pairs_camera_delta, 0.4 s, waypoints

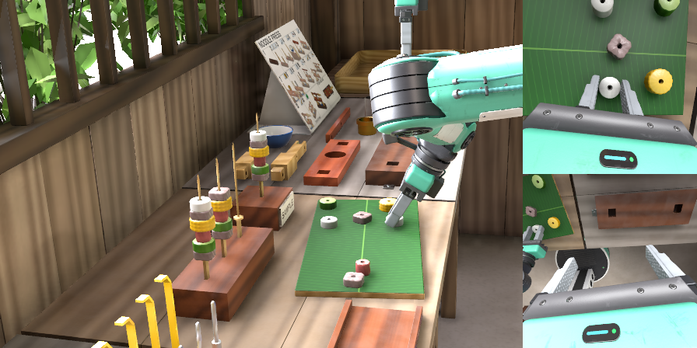R 315 -278 1686, 6 94 32, 17 -33 93, 110. L 259 82 1510, -42 80 42, 29 -32 90, 34. Camera 608, -6 -94 -32

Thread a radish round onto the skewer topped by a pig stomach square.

R: position x=+0 y=+0 z=+0 | L: position x=+0 y=-2 z=+0 grip=-3
